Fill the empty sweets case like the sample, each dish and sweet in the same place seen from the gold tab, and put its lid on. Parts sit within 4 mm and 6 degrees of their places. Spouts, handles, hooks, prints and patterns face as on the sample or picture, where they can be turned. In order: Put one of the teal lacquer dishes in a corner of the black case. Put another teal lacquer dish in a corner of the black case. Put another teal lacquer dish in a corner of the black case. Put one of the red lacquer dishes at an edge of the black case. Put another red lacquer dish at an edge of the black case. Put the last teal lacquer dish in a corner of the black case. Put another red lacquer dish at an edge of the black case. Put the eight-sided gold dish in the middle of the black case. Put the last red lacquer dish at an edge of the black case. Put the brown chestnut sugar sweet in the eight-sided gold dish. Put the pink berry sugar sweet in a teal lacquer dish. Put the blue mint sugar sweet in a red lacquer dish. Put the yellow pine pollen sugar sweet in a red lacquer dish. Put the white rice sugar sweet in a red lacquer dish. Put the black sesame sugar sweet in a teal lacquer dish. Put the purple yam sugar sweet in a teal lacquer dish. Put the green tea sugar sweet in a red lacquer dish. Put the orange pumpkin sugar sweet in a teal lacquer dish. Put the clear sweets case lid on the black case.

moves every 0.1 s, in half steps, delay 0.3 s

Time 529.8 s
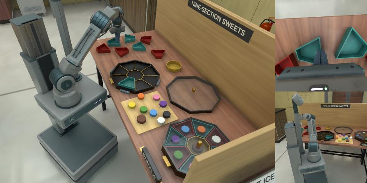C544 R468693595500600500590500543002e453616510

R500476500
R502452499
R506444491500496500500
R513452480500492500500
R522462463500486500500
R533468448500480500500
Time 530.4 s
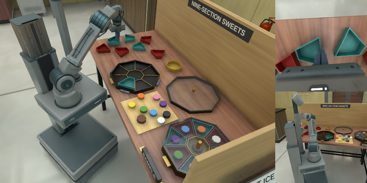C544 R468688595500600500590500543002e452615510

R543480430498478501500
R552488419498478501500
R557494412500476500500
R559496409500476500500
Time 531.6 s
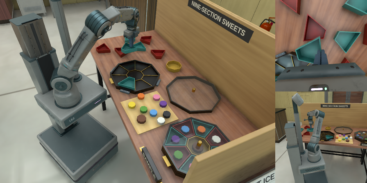C544 R496678550500600500563500578002e456602474

R543506433499478498500
R533508448500480500500
R524508465500486500500
R514506479500490500500
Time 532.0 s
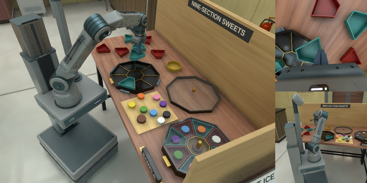C544 R508678531500600500548500588002e457602463

R506506491
R500506497
R500504500
hold
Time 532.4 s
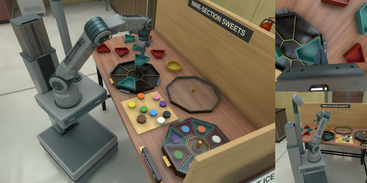C544 R514680523500600500538500592002e458603458

R500500500
hold
R499502498
R502516499
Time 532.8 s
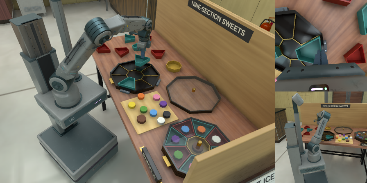C544 R514681523500600500538500593002e459603457

R505532496
R506536498
R502530499
R500522500
R500516500
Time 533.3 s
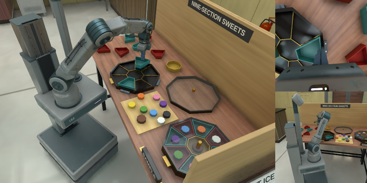C544 R515686522499600500538500593002e460604457

R500508500
R499502498
hold
hold
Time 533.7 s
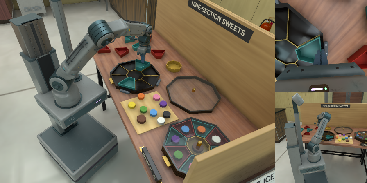C544 R515690522500600500538500593002e461605457

R500500500500500500513
hold
hold
hold
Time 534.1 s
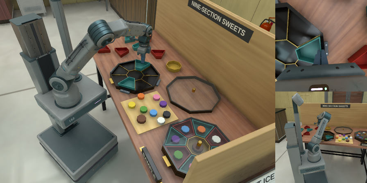C544 R515690522500600500538500593002e461605457

R500496500
R500474500
R498452501
R496454508500506500500
R493468520500514500510
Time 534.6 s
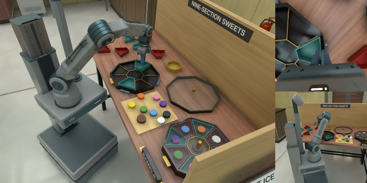C544 R515690522499600500538500593015e462605457

R488478537498522501500
R482484549498528501500
R476490565500532500500
R473494578500534500500
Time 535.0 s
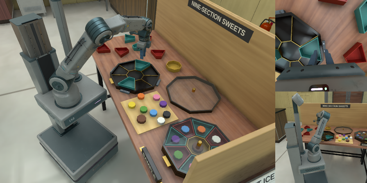C544 R514681525500600500544500590025e459603459

R469496586500536500500
R469498588500536500500
R467500590500534500500
R468500591500534500500
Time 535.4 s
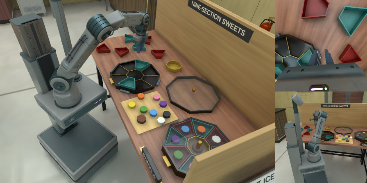C544 R509679540499600500564501577025e459603468

R469504586500536500500
R473510578500536500500
R478516564500532500500
R481520552500528500500
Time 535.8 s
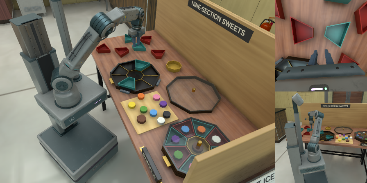C544 R502679559499600500581501558025e459607481

R488520534500522500500e505516526
R493520520500516500500e506512515
R496512511502508499500e503506508
R496504508
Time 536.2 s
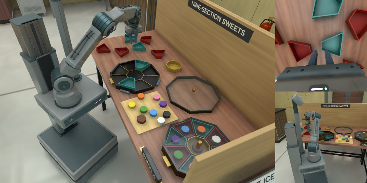C544 R498683572499600499592501538025e459611493

hold
hold
hold
R504520495
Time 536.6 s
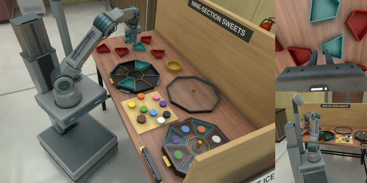C544 R497685574500600500594500533025e460613495

R507538492500498500500
R508542494
R503530498500498500500
R500518500
R500510500
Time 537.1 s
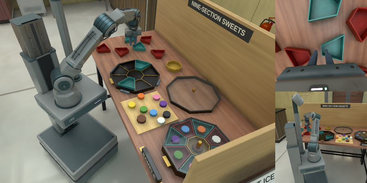C544 R497688573500600500594500534025e461614495

R500506500
hold
hold
R499498498500500500475
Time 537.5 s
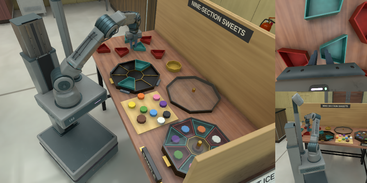C544 R498693573500600500594500535025e462615495

hold
hold
hold
hold
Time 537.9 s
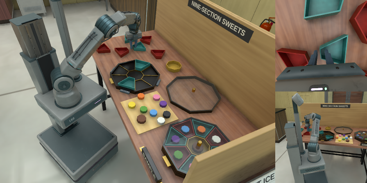C544 R498694573500600500594500535015e462615495

hold
R498476501
R499454498
R502444489500504500500
R506450475500508500500
R509458456500514500500
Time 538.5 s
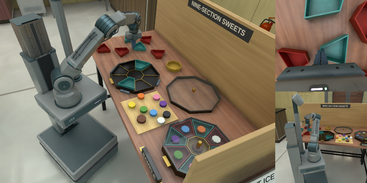C544 R498692573500600500594500535002e462615495

R511468437500520500500
R516478418500522500500
R518486404500522500500
R520492393500524500500
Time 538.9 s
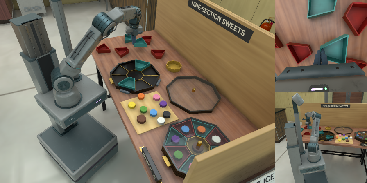C544 R499682568500600500596500529002e459610491

R521496387498524501500
R522498386498524501500
R522500389500524500500
R521500387500524500500
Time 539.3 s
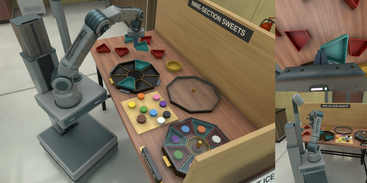C544 R503679549500600500599500513002e454601478

R522500386500522500500
R522498386500522500500
R522498389500524500500
R521500394500524500500
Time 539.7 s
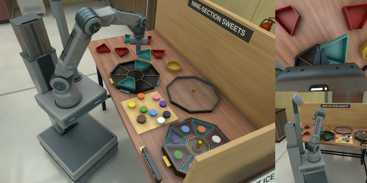C544 R507679525500600500600500495002e446595466

R520504403500522500500
R516506418497522500500
R512508436497520500500
R509508458500514500500
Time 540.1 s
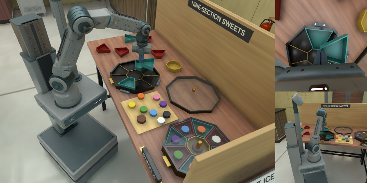C544 R512679501500600501598501478002e440592458

R505508474500510500500
R502506489
R500506497
hold
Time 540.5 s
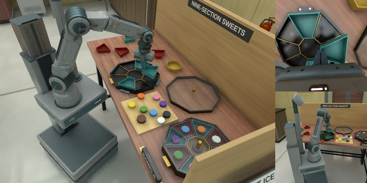C544 R514680487500600501594501465002e438591455

hold
hold
R499520498
R498540497500502500500
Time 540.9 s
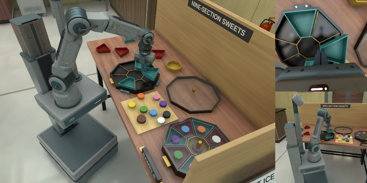C544 R514682486500600500593500463002e439591455

R500542497
R499532498
R500524500
R499516498
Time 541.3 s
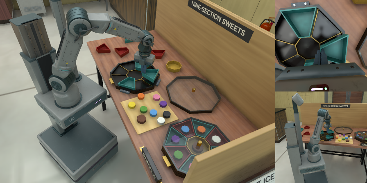C544 R514686486500600500593501463002e440592454

R500508500
hold
hold
R500502500500500500513
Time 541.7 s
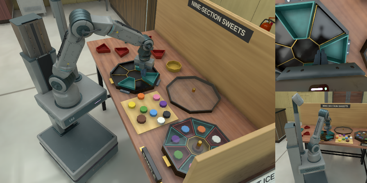C544 R514691486500600500593501462002e442593454

hold
hold
hold
R500486500
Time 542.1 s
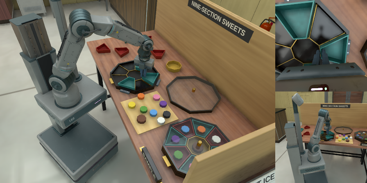C544 R514691485500600500593500462015e442593454

R500462500
R499448506502500499500
R499454516502498499500
R500466533503498500511
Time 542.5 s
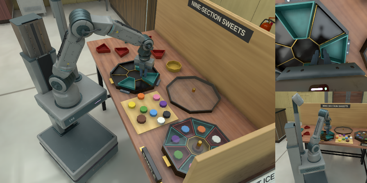C544 R514690485500600500593500462015e442593454

R500474553504498499500
R498482571506496498500
R497488587506496498500
R497494600506496498500
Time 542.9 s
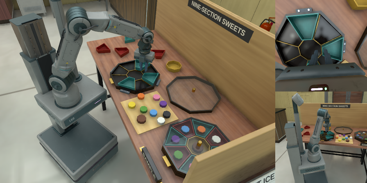C544 R514681490500600502593500463026e439591455

R497498607506496498500
R497500610506496498500
R498500611506496498500
R498500611506496498500
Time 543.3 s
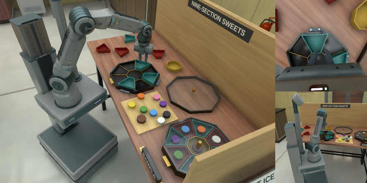C544 R514679509502600506594500466026e442592460

R497500610507496500500
R497500610507496500500
R499498608506494498500
R498498611508494497500
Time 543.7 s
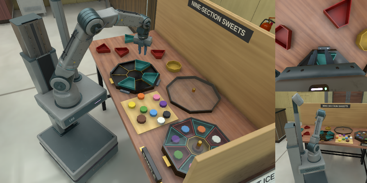C544 R514679533503600510595501469026e449597468

R497500610508496497500
R497500610506496498500
R497500610506496498500
R500500610506496498500
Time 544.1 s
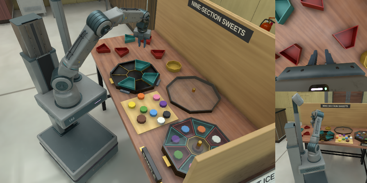C544 R513678556503599514596501473026e456603479

R497500610508496497500
R497504607508496497500
R497508600506496498500
R499516586506496498500
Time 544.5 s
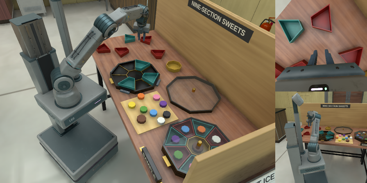C544 R513678579504598518597501475026e461613494

R498522571506496498500
R500522553506498498500
R501524534504498499500
R500518517503498498500
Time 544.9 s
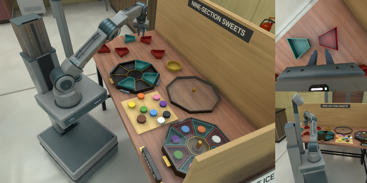C544 R513681599504597522598501478026e463626511

R500508510
R499500506
hold
hold
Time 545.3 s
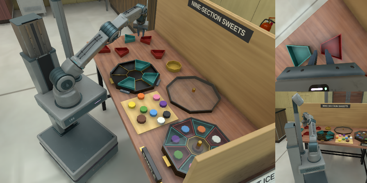C544 R513685606505597525598500480026e463634517

hold
hold
R502516503
R504532505
R504538505
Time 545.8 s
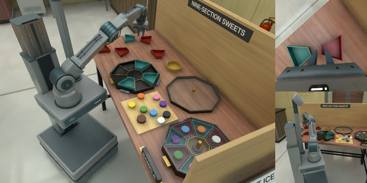C544 R513685607505597525598500480026e462634518

R501528502501500502500
R500518500
R502512499
hold
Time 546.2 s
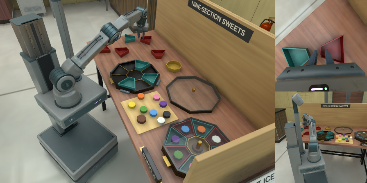C544 R513691607505597525598500480026e463636518

hold
R497498500500500500474
hold
hold
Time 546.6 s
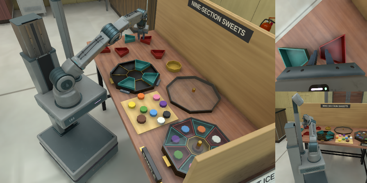C544 R514694607505597526598501480026e464637518

hold
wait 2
R500476500
R500454497
R500444490500504500500
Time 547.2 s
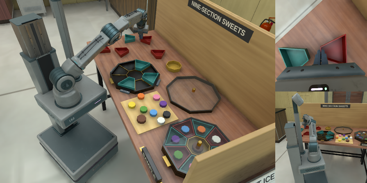C544 R513693607505597526598501480002e464636518

R500450477500508500500
R500458457499512498500
R497466440499516498500
R496478421500520500500
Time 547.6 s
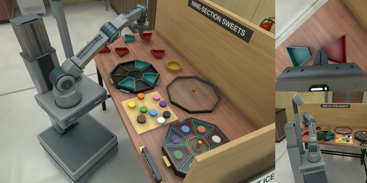C544 R513685606505597525598501478002e463635518

R495486406501520502500e493422410
R495492396500520500500
R495496394498522501500
R495500394498522501500
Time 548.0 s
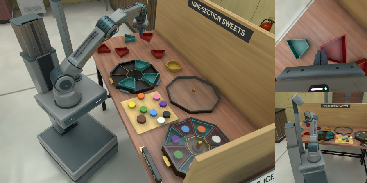C544 R513679592509597525594500466002e461621506

R496500391498520501500
R494498392500520500500
R494498392500520500500
R494500392498520501500
